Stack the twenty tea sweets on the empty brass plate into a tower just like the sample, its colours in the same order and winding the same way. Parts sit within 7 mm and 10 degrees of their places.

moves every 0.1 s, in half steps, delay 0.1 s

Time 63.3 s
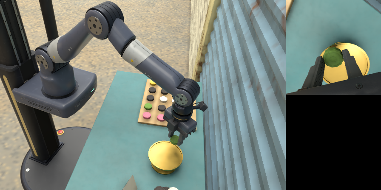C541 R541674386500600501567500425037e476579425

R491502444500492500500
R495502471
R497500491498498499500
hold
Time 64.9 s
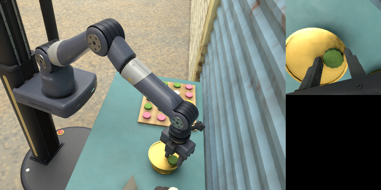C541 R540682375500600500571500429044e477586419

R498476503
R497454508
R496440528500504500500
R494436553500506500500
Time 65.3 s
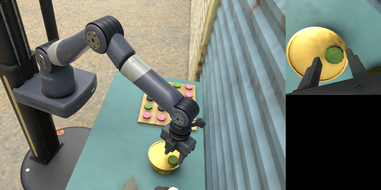C541 R539676376500600500570500429048e475581422

R494456579500506500500
R493480596500508500500
R493502603500508500500
R491514602500508500500
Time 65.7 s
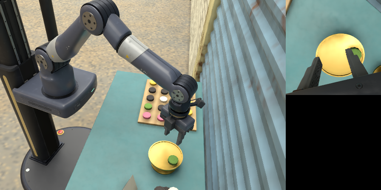C541 R539668391500600500567500426048e472572431

R491524599502508501500
R492528600502506501500
R493532598500506500500
R492534597500508500500
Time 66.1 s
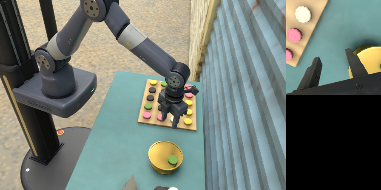C541 R537673413500600500563500422048e471567441

R492536597500508500500
R492536597500508500500
R492534593502508501500
R493530588503506499500
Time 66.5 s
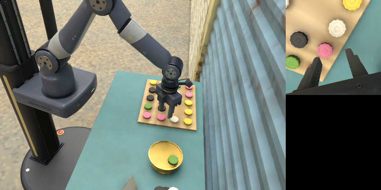C541 R536681435500600499558499418048e473566450

R494522572501506498500
R495512552
R496506528502502501500
hold
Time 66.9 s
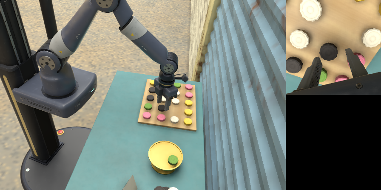C541 R535686451500600499554499416048e475566458

hold
hold
hold
R498514499498496499500
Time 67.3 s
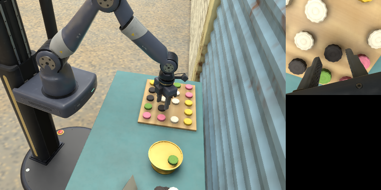C541 R535687452500600500554500416048e476566458

R498530499498492499495
R498526499
R498512499
hold
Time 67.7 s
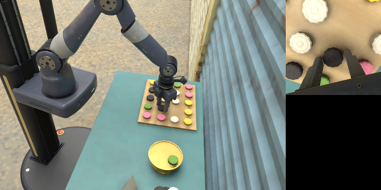C541 R535692452500600499557500418043e478569458

hold
R498498499501500498492
hold
R497496498500500500496
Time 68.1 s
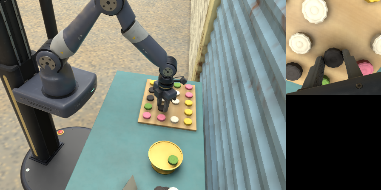C541 R535692452501600500557499418037e478569458

R497480491
R497460479
R497452453500508500500
R495452427500518500500
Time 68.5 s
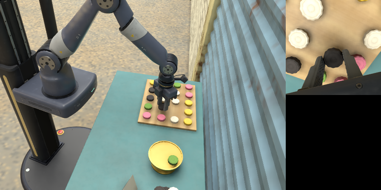C541 R535686449500600500556500417036e476567457

R493458407500522500500
R492468402500520500500
R494476399500520500500
R494480396500520500500
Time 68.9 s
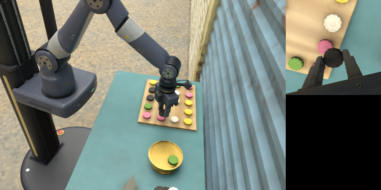C541 R534678429500600500543500410036e471564449

R494484396500520500500
R492488395500522500500
R493494397497522501500
R494498403497520501500
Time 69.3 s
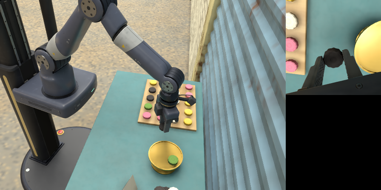C541 R533675406500600501527501404036e470567438

R495502423500518500500
R497504443500514500500
R498502470498508499500
R498500492
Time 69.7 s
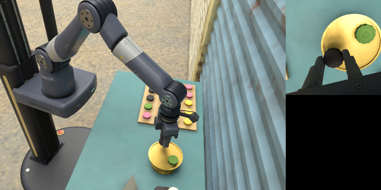C541 R532676390500600500516500401036e471572429

hold
hold
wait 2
R499512502
R502524501
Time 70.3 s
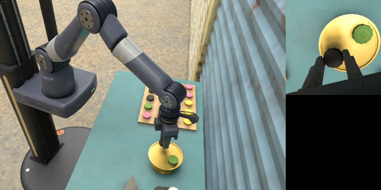C541 R532676390500600500515500401036e471572429

R500524500
R500518500
R497512501
R497504501500500500510
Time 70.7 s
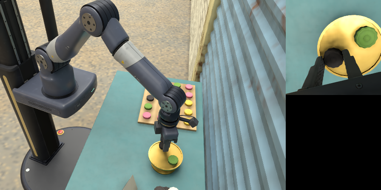C541 R532681390500600500515500401036e472574428

R497498501500500500507
hold
hold
R499496502500500500505
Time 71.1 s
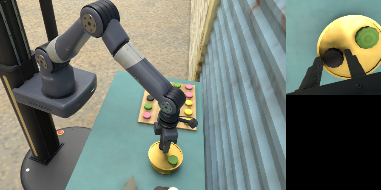C541 R532682390500600500515500401043e473574428

R501478503
R505458508
R515446524500506500500
R529448543500512500500
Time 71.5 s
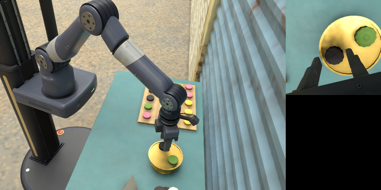C541 R533677391500600500515500401048e472573429

R543472562500514500500
R550500573500514500500
R554522575500512500500
R553532573500512500500
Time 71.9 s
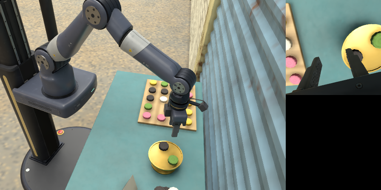C541 R542671403500600500505500400048e474571436

R551536571500514500500
R551540571501514498500
R549540568501514498500
R545536563501514498500
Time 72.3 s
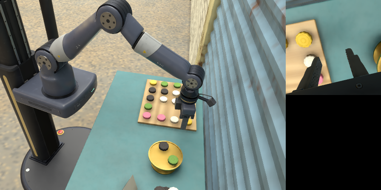C541 R554679419500600499495499400048e483578442

R538528556501512498500
R527516539500508500500
R515506521500504500500
hold
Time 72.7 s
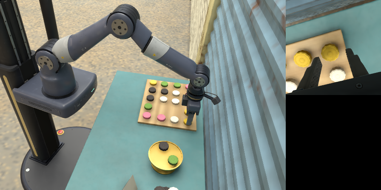C541 R563686431500600499486499401048e490585448

hold
hold
R496518499501504498500
R494534498501506498494
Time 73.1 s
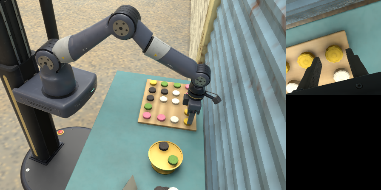C541 R563688432500600500484500401048e491586448

R494528498500504500500
R496512499
hold
hold
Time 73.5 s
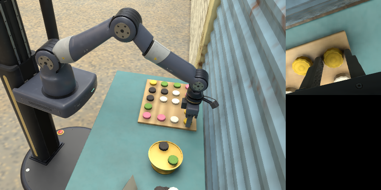C541 R562692432500600500483500402042e491588447

R498498499500500500492
hold
R497496498
R492482490500500500497
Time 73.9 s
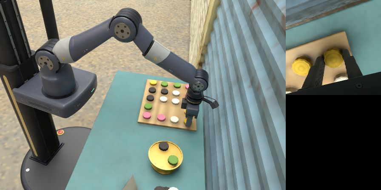C541 R562692432500600500483500402037e492588447

R486466477500500500497
R475458458500504500500
R464456441500510500500
R458460430500512500500
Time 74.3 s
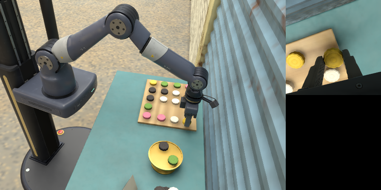C541 R558684423500600500479500402036e487582444

R455466423500512500500
R453472422500512500500
R451474421500512500500
R452478419500512500500
